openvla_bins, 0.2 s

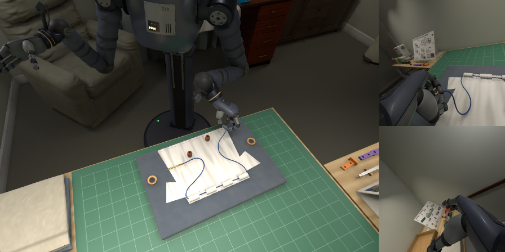R -539 -182 668, 16 88 -44, -97 7 -21, 96, tips 15 -12 123, 21 106 124, 4 106 125, -13 107 122, -28 104 102. L 160 17 882, 10 86 50, -89 -15 44, 0, tips 18 -37 106, 19 -54 108, 6 -45 63, -10 -43 56, -22 -41 51. Base. Camera 817, 0 -61 -79

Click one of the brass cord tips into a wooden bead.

128 128 128 128 128 128 255 128 128 128 128 128 128 128 128 128 128 128 128 128 128 128 119 126 127 107 110 124 0 128 129 128 128 126 129 128 128 128 128 128 128 128 127 127 128 128 128
